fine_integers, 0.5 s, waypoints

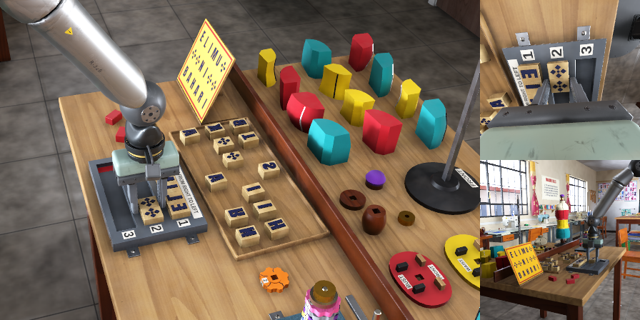R 467 110 814, 0 0 -100, -100 0 0, 41. Base. Camera 277 -789 1643, 30 73 -62, 94 -34 5
46718,10963,81386,-22245,22167,-36,4078,0,0,0

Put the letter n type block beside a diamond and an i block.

48825,9520,85288,-22254,22216,-42,4678,-23,0,0
